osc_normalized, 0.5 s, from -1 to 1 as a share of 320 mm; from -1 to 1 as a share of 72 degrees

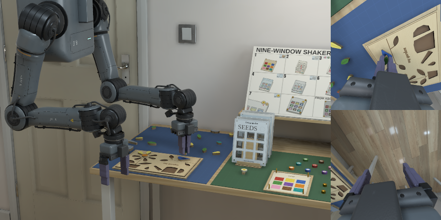R 300 -281 65, 0 0 -100, -34 -94 0, 94. L 467 64 50, -1 0 -100, -70 -72 0, 12. Base. Camera 835 -1777 720, -23 94 -26, 97 23 0

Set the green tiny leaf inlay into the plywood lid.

[0.000, 0.000, 0.000, 0.000, 0.000, 0.000, -1.00, 0.065, -0.137, -0.042, 0.003, -0.001, 0.023, 1.00, 0.000, 0.000, 0.000]
